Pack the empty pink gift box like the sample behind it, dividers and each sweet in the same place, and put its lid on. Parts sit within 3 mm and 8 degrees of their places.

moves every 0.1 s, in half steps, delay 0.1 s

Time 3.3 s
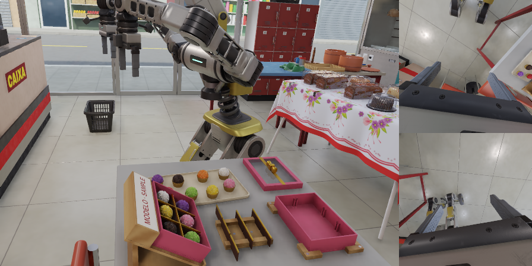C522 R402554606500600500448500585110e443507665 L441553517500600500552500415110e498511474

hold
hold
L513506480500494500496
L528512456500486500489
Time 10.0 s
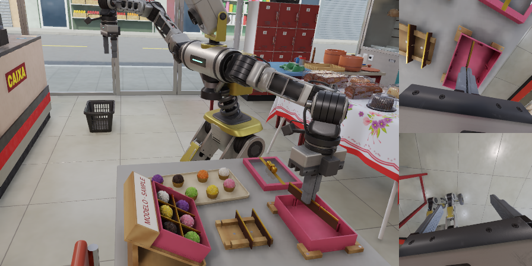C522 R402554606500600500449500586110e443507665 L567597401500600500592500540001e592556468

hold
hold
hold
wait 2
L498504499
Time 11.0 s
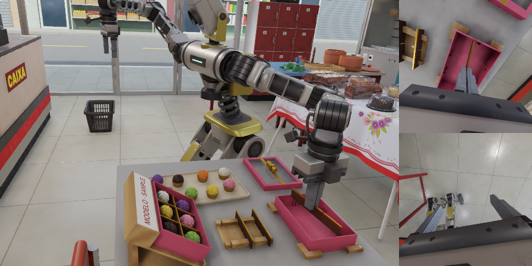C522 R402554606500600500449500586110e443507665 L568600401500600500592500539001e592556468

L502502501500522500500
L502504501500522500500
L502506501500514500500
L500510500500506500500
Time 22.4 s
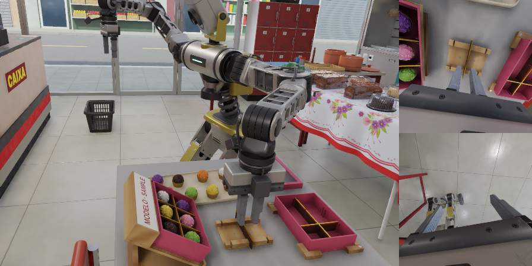C522 R402554606500600500449500586110e443507665 L529600386500600500597500523020e562543450

L500514500
L500528500
L502534501
L500528500
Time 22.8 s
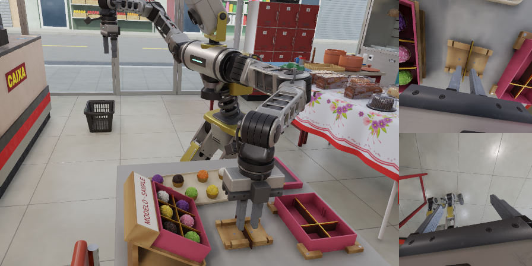C522 R402554606500600500449500586110e443507665 L529605386500600500597500523020e562544450

L500516500
hold
hold
L500500500500500500492
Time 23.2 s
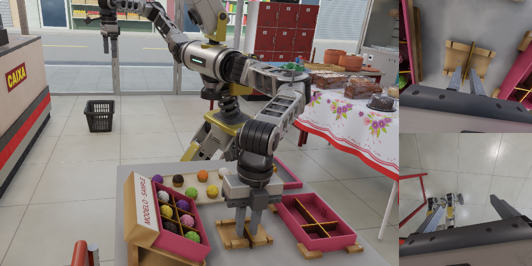C522 R402554606500600500449500586110e443507665 L529607386500600500597500523020e562544450

hold
hold
hold
L500500500500500500488
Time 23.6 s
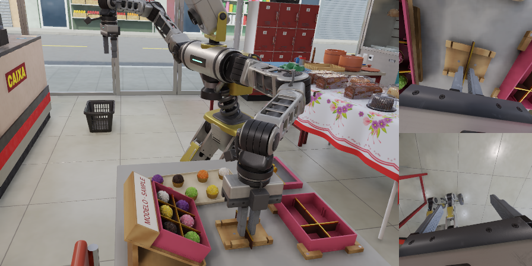C522 R402554606500600500449500586110e443507665 L529607386500600500597500523012e562544450

hold
hold
hold
hold
L500474500
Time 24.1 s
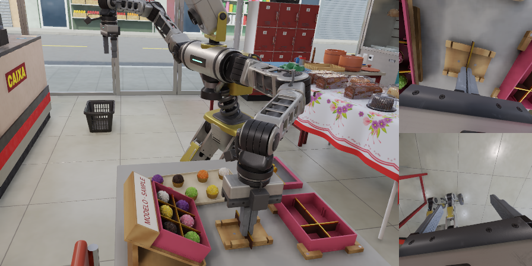C522 R402554606500600500449500586110e443507665 L529607386500600500597500523001e562544450

L504450502500498500500
L514444508499490502500
L529452513500480500500
L551472523500456500500
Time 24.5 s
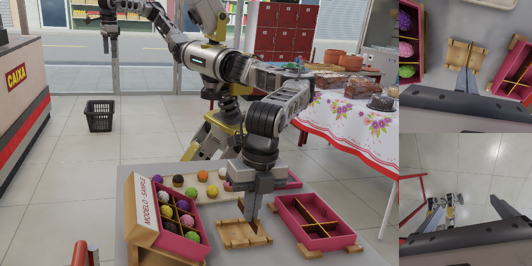C522 R402554606500600500449500586110e443507665 L532597387500600500596501528001e564543451

L570490531500430500500
L580500537502420501500
L584502539502420501500
L585500540500420500500e561542542
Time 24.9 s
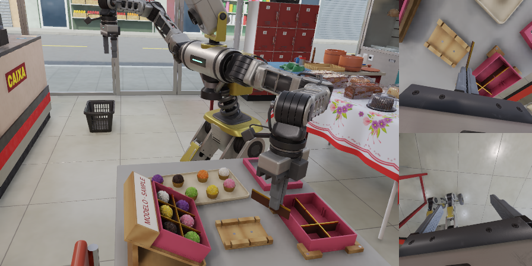C522 R402554606500600500449500586110e443507665 L550595395499600500564501577001e582550459

L584500539500418500500e555544546
L579502538502420501500
L572504535503426499500
L549512522501452498500e531500531
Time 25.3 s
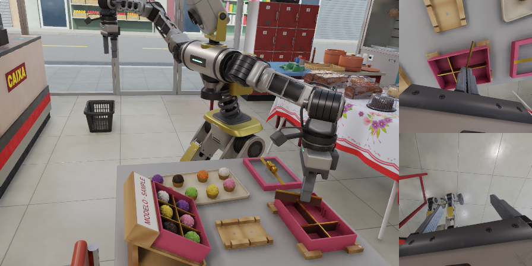C522 R402554606500600500449500586110e443507665 L565595403499600499515501599001e591557467

L527520513501480498500e523486521
L511514506
L502506501500498500500
hold
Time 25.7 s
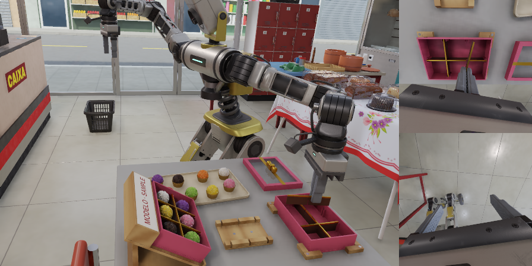C522 R402554606500600500449500586110e443507665 L571598405500600500499500600001e596556472

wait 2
L498502499
L498506499
L498510499
L500510500500496500500
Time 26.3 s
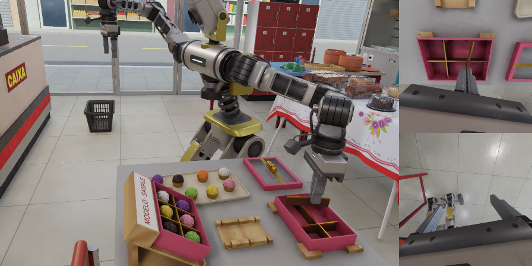C522 R402554606500600500449500586110e443507665 L571599405500600500499500600001e596556472

L501506503500484500500
L500504504500474500500
L498504504500470500500
L499504502500476500500
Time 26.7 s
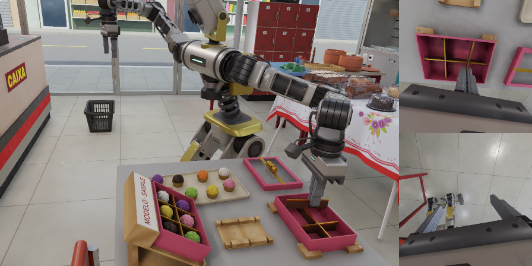C522 R402554606500600500449500586110e443507665 L571600406500600500485500599001e596556472

L500508500
L500510500
L500512500
L500512500
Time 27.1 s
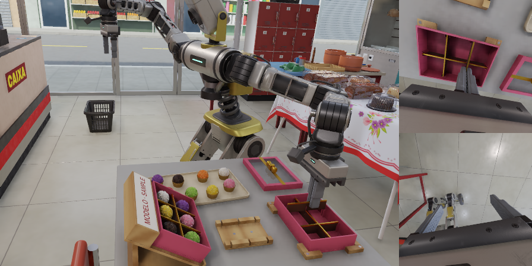C522 R402554606500600500449500586110e443507665 L571602406500600500478500597001e597556473

L500510500
L500510500
L500512500
L500512500e499512502
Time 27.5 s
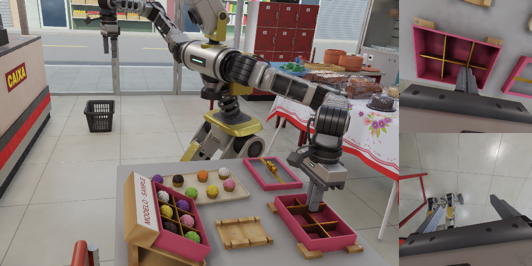C522 R402554606500600500449500586110e443507665 L570604406500600500478500597001e597557473

L500510500500498500500e499510502
L500510500
L500508500
hold
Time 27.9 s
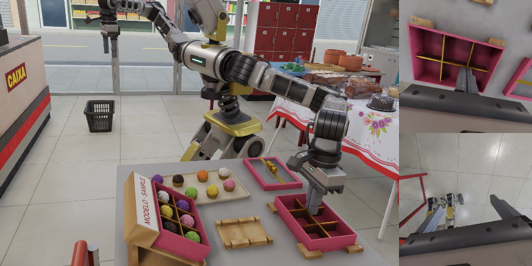C522 R402554606500600500449500586110e443507665 L571607406500600500477500597001e597558473

hold
L500502500500500500519
hold
R500500500
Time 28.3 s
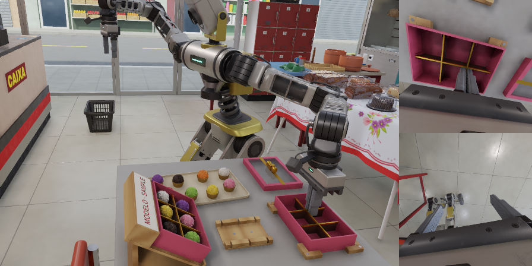C522 R402554606500600500449500586110e443507665 L571607406500600500477501597017e597558473

hold
L500494500
L500472500
L495450504
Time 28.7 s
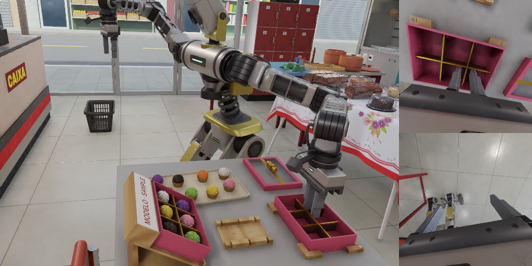C522 R402554606500600500449500586110e443507665 L571605406500600500477500597020e597557473

L480446516500492500500
L462458532500482500500e508488507
L445478547502474501500e512484511
L431492560502468501500e510488510
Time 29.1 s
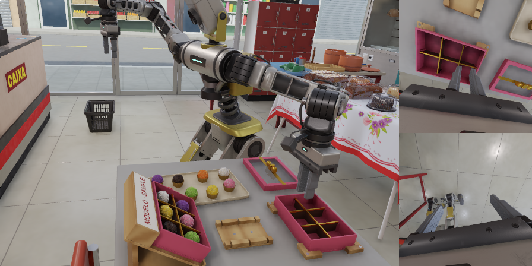C522 R402554606500600500449500586110e443507665 L563596413500600500465500594020e598555474

L426498565500464500500
L426502565500464500516
L424502565502464501500
L424500565502464501500e491502488
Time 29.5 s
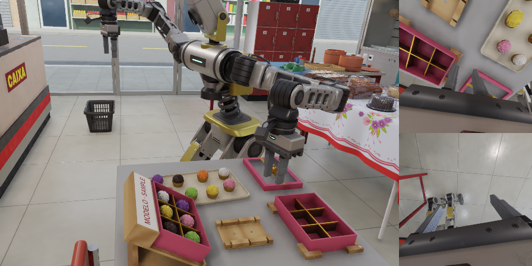C522 R402554606500600500449500586110e443507665 L548596425501600499444501583036e599554475

L425500566502464501500e484500482
L426500565501464503500e481498481
L425500562501464503500e476490473
L430504558500468500500e472490469
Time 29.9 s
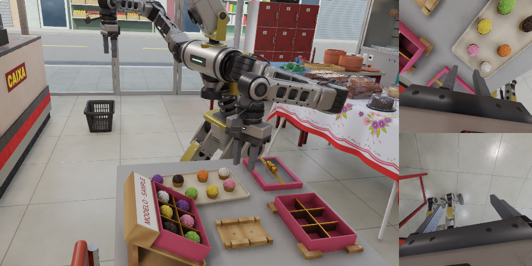C522 R402554606500600500449500586110e443507665 L529596441500600499422500562036e595553470

L452514542500478500500
L474518522502486501500
L491514509
hold
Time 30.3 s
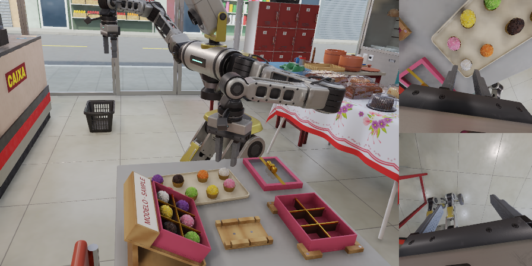C522 R402554606500600500449500586110e443507665 L522599448500600500415500553036e591552467

hold
hold
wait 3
L499512497
L497524496500500500497
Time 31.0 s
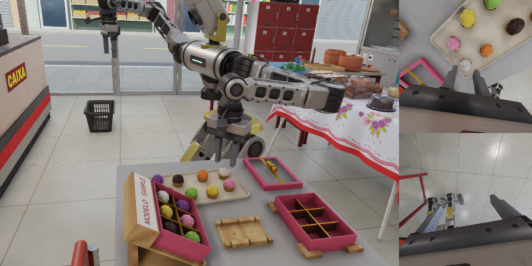C522 R402554606500600500449500586110e443507665 L522599448500600500415500553036e591552467

L497528496
L499522497
L500514500
L500508500
